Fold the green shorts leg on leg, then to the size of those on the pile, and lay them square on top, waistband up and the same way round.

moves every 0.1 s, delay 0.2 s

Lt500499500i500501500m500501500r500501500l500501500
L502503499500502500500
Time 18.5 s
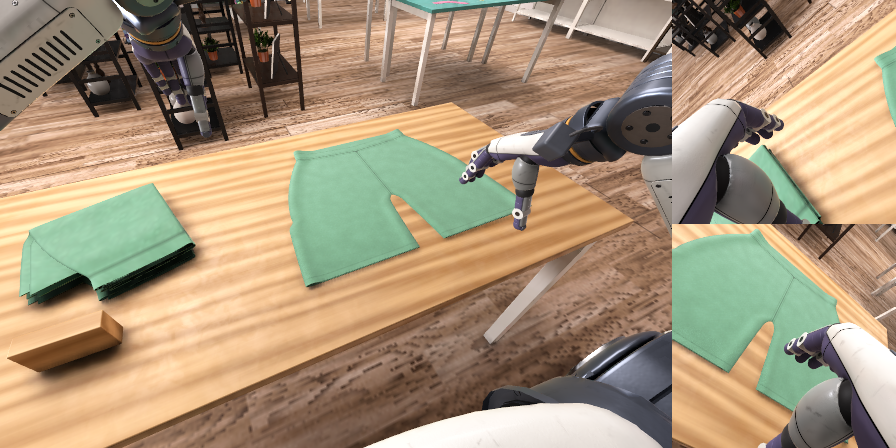C547 R562579338500600500462500592096t515488623i521606624m504606625r487607622l472604602e623586283 L447555363500600500538500407096t515512623i521394624m504394625r487393622l472396602e402539285 E478547

L505509498500504500500t500498501i500502501m500502500r500502500l500501501
L508515498500507500500m500502500r500502500l500502502
L510518498500509500500t500497501i500502501m500503500r500503500l500503502
L513521497500510500500i500502501l500502501
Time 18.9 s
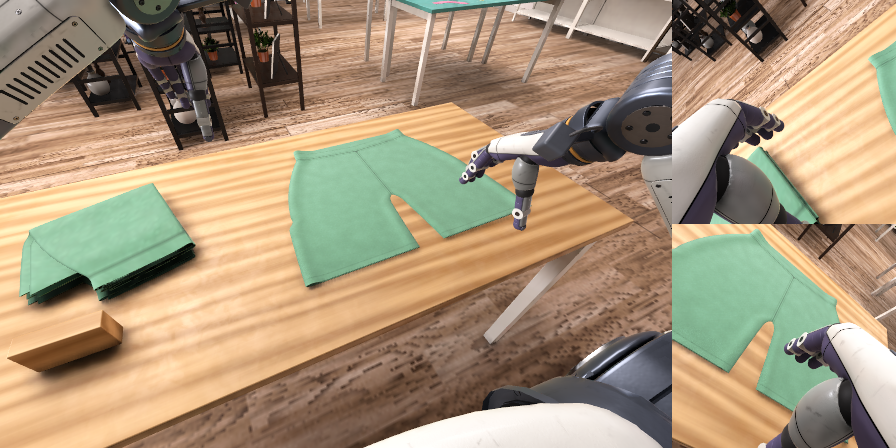C547 R562579338500600500462500592096t515488623i521606624m504606625r487607622l472604602e623586283 L448558362500600500533500406096t515510624i521396625m504396625r488395622l472397603e401541285 E478547

L514523496500511500500l500501501
L516526495500512500500t500495501m500501500r500503500
L516528495500513500500t500486502i500506501m500504500r500505500l500502501
L517529495500514500500t500496500i500504500m500505500
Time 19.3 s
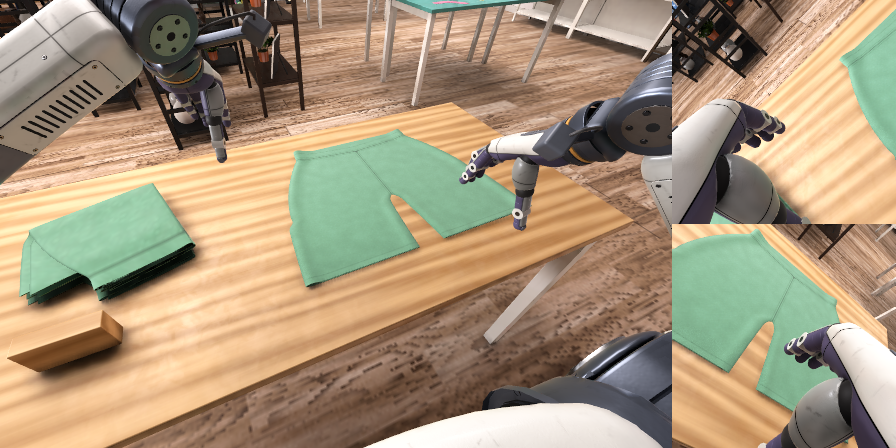C547 R562579338500600500462500592096t515488623i521606624m504606625r487607622l472604602e623586283 L453566361500600500520500402095t515508624i521398626m504398625r488398622l472400605e400546284 E478547

L518530495500515500500t500501499m500501500r500504500l500502501
L519532494500516500500t500492500i500504500m500503500r500503500l500502501e496518497
L520533494500516500500t500498499i500503499m500505500r500504500l500503501
L520532495500515499500t500498499i500503499r500504500l500503501
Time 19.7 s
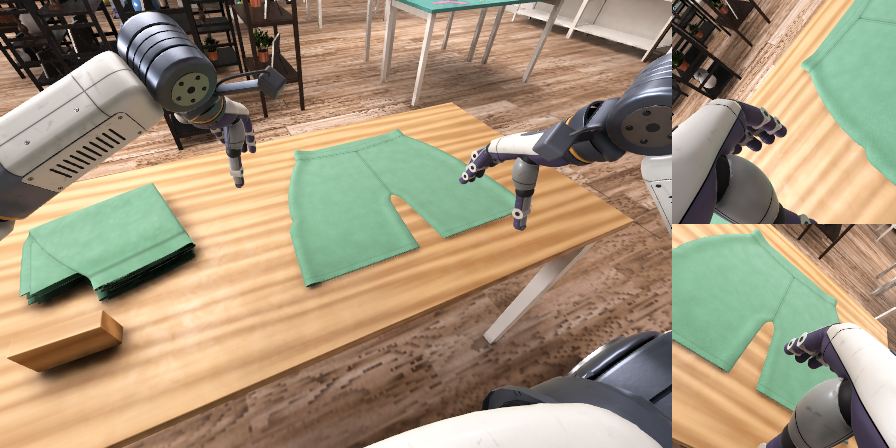C547 R562579338500600500462500592096t515488623i521606624m504606625r487607622l472604602e623585283 L461579359500600500497500400082t515500625i521404626m504402625r488404622l472403606e399555283 E478547

L520532495500515499500t500501500i500499500m500501500r500505500l500504502
L519532494500516500500t500485500i500507501m500505500
L519532494500516500500t500497500i500506500r500503500l500503501
L519531494500515500500t500499499i500503499m500505500r500503500l500503501
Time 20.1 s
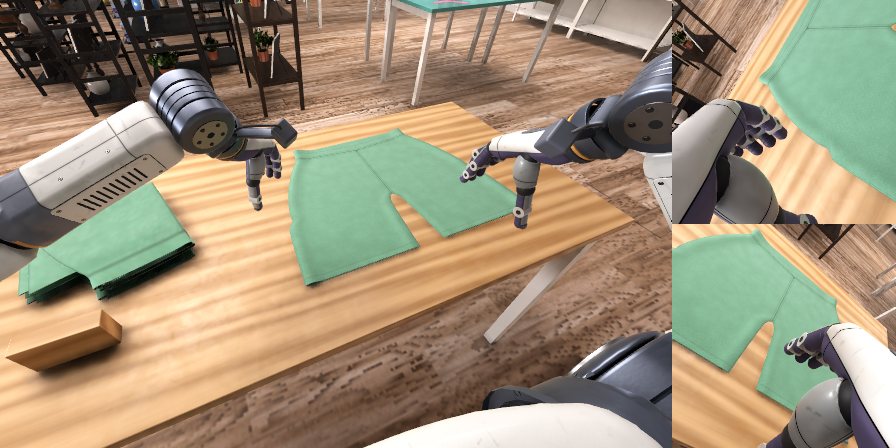C547 R562578338500600500462500592096t515488623i521606624m504606625r487607622l472604602e624585283 L469592356500600500475500403072t515494625i521407626m504407625r488409622l472407608e399563283 E478547

L518530495500514500500t500500499i500498500m500501500r500505500l500503501
L517528495500513500500t500489500i500503501m500502500l500503501
L515527496500513500500t500499500i500506500m500505500r500503500l500503500e505513499
L514525496500512500500t500501500i500503499r500502500l500503500e505509500
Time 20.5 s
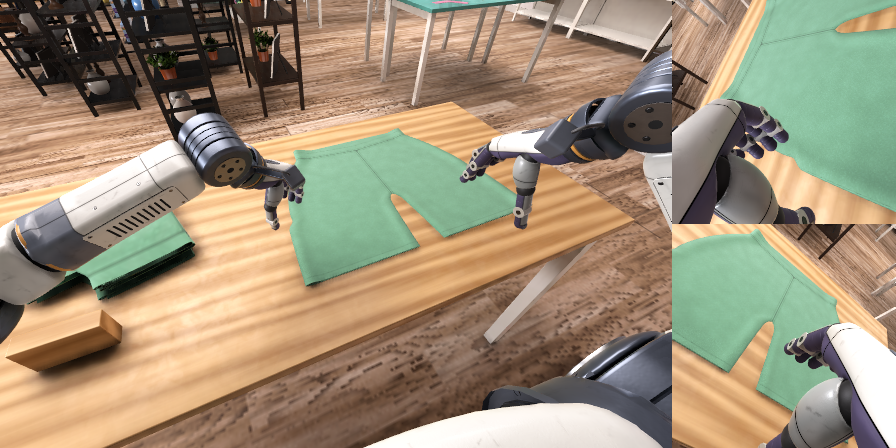C547 R562578338500600500462500592096t515488623i521606624m504606625r487607622l472604602e623585283 L477604354500600500456500410062t515488624i521411626m504411625r488414622l472411609e401571283 E478547

L513522496500510500500t500503500i500503499m500505500r500502500l500502500
L511519496500509500500t500495500i500501500m500501500
L510516497500508499500t500490500i500504501m500501500
L506511499500505499500t500501500i500501500m500501500
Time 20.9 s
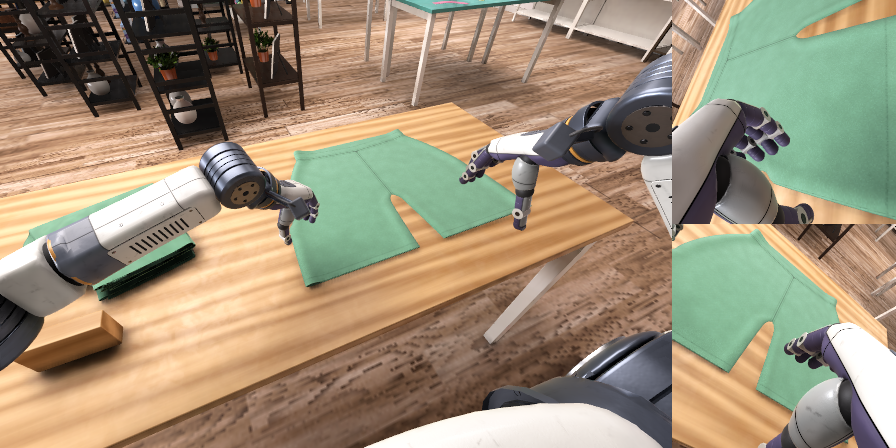C547 R562579338500600500462500592096t515488623i521606624m504606625r487607622l472604602e623586283 L482613353499600500444500417057t515489624i521416625m504417625r488416622l472414609e402574283 E478547

hold
hold
hold
hold
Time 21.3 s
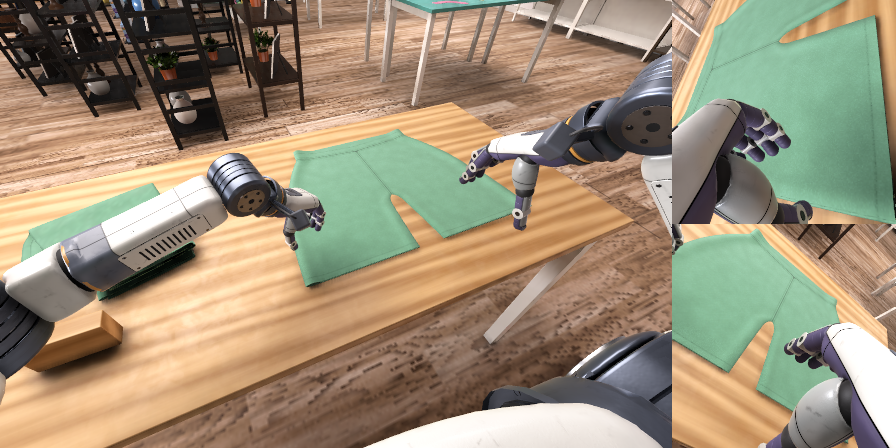C547 R562579338500600500462500592096t515488623i521606624m504606625r487607622l472604602e623586283 L484617352500600500439500421055t515487624i521418625m504417625r488417622l472415609e404577283 E478547

L500503499
L500506499
L499510499501500499500
L499511500
L498513499501500499500
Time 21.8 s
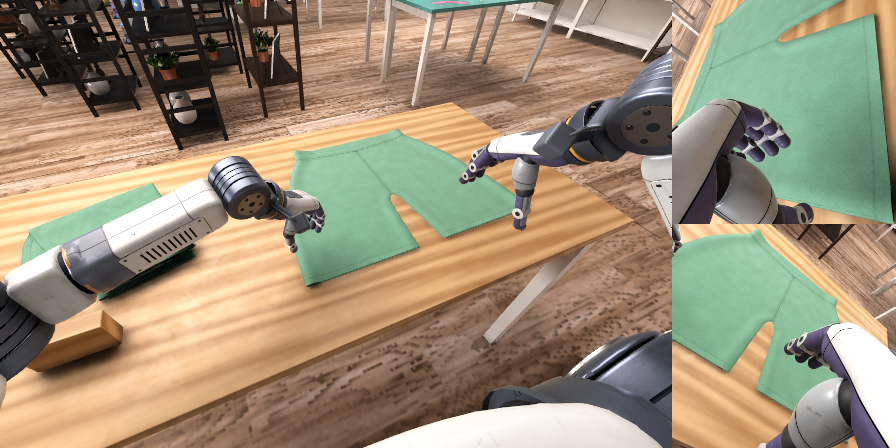C547 R562579338500600500462500592096t515488623i521606624m504606625r487607622l472604602e623586283 L484619352501600501439501421056t515488624i521417625m504418625r488417622l472415609e403578282 E478547

L499514499502500499500
L499515499502500499500
L499514499502500499500
L498513500
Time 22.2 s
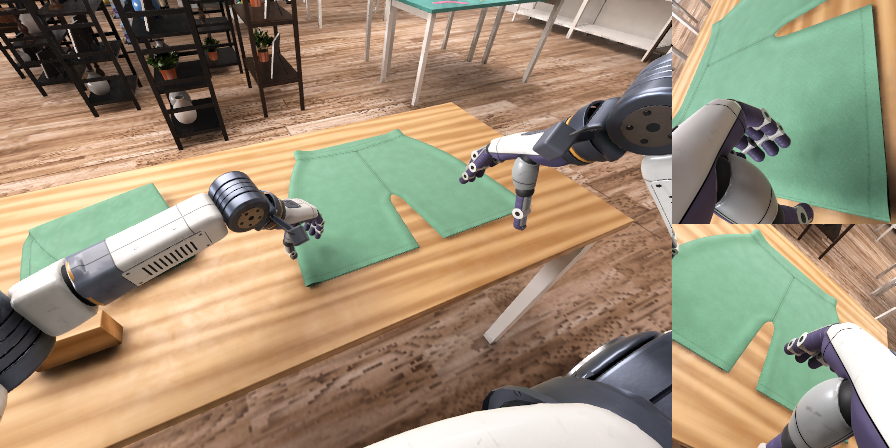C547 R562579338500600500462500592096t515488623i521606624m504606625r487607622l472604602e623586283 L483624352502600503439503421056t515488624i521417625m504418625r488417622l472415609e403581280 E478547

L498512500501500499500
L499510500502500499500
L499509499
hold
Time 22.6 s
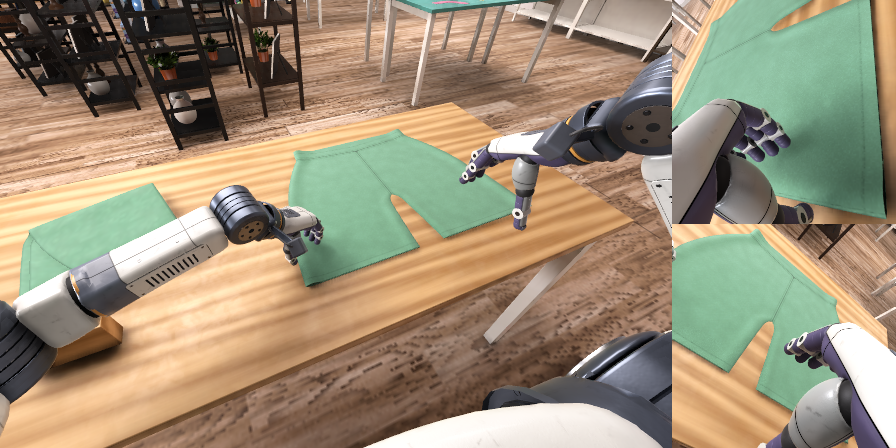C547 R562579338500600500462500592096t515488623i521606624m504606625r487607622l472604602e623586283 L483630352503600505439506421056t515488624i521417625m504418625r488417622l472415609e402585278 E478547

hold
hold
L500502500
L500503500
L500503500
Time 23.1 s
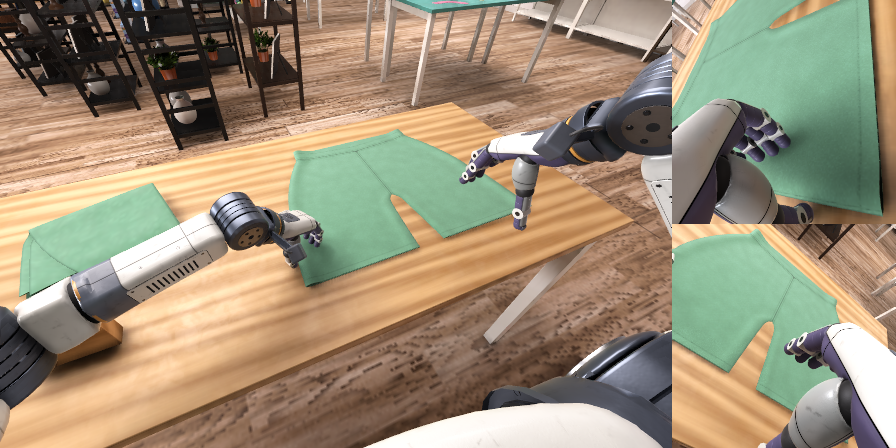C547 R562579338500600500462500592096t515488623i521606624m504606625r487607622l472604602e623586283 L483631352504600506439507421056t515488624i521417625m504418625r488417622l472415609e402586277 E478547

L501503500
hold
hold
hold
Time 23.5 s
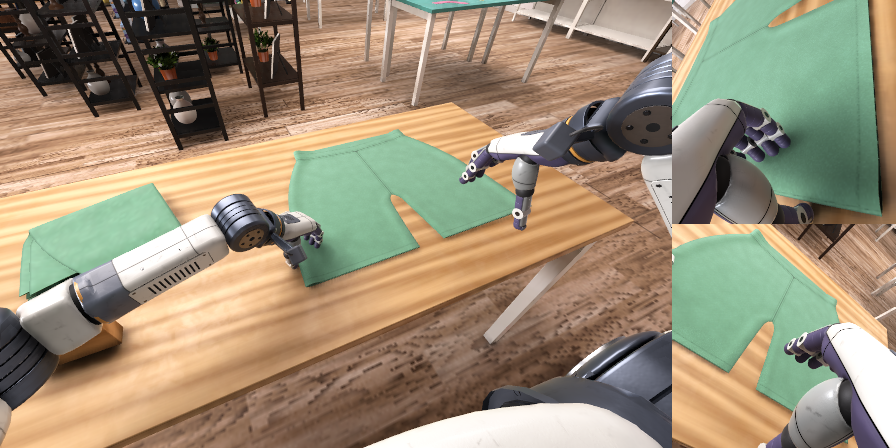C547 R562579338500600500462500592096t515488623i521606624m504606625r487607622l472604602e623586283 L483632352504600506439507421056t515489624i521417625m504418625r488417622l472415609e402587277 E478547

L500502500
L500502500500500499500
L500503500
L499504500
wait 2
Lt501496500i500502500m500501500r500503500l500503500
Lt501489499i500506500m500503499
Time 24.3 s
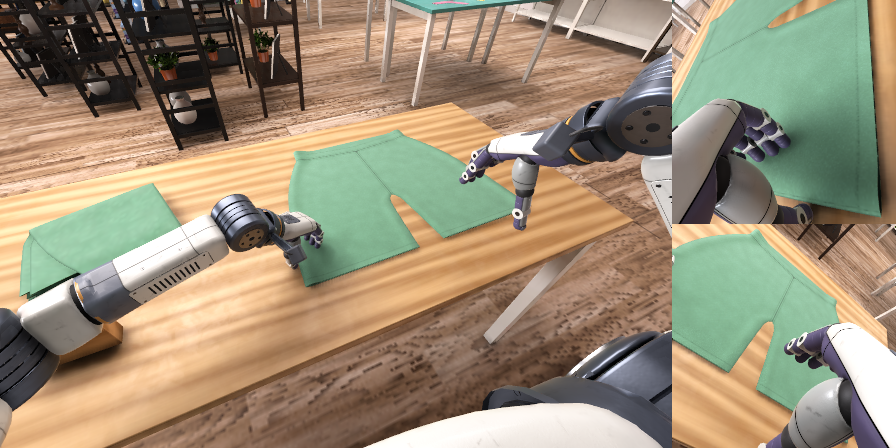C547 R562579338500600500462500592096t515488623i521606624m504606625r487607622l472604602e623586283 L483632352504600505439507421056t515489624i521417625m504418625r488417622l472415609e402587277 E478547

Lt502480497i500510499m500505499
Lt502477497i500511499m500506499r500506500l500505500
Lt501490499i500506500m500505500r500508500l500508500
Lt499500501m500505500r500509500l500509500
Lt499504501r500507500l500507500
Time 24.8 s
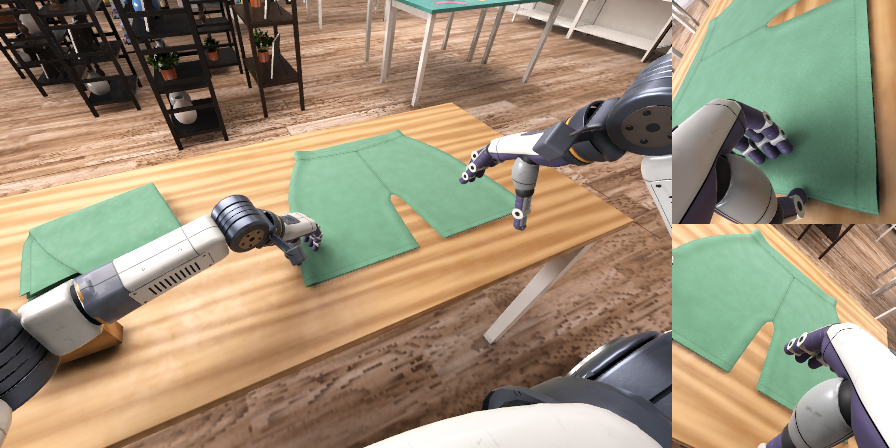C547 R562579338500600500462500592096t515488623i521606624m504606625r487607622l472604602e623586283 L483633352504600505439507421032t516472622i521427624m504422624r488421622l472419610e402587277 E478547

Lt499504501r500505500
Lt499506501i500499500r500501500l501500500
Lt499509502i500498500m500499501r500496500l500496500
Lt499511502i500496501m500498501r500493500l500494500
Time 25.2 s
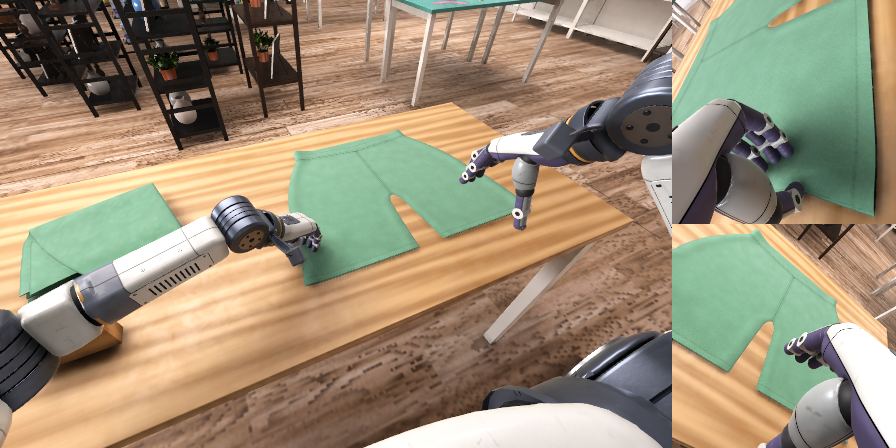C547 R562579338500600500462500592096t515488623i521606624m504606625r487607622l472604602e623586283 L483633352505600506439507421027t516470622i521429625m504427624r488431622l472429610e402587277 E478547

Lt499511502l500495500
Lt499511501i500498500
Lt499511501
Lt499511501
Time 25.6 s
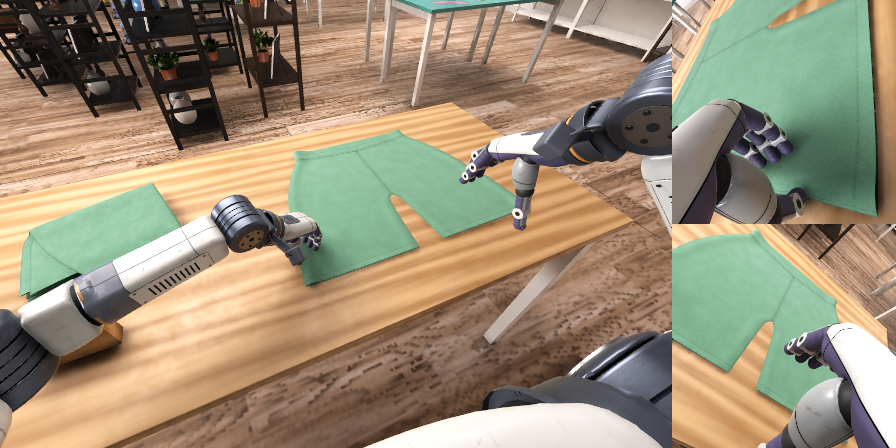C547 R562579338500600500462500592096t515488623i521606624m504606625r487607622l472604602e623586283 L483632352505600506439507421036t515476624i521425626m504425625r488424622l472423610e402587277 E478547

Lt500505501r500505500l500504500
Lt500496500i500503500m500501500r500506500l500506500
Lt501488498i500506499m500503499
Lt502481496i500510498m500505499
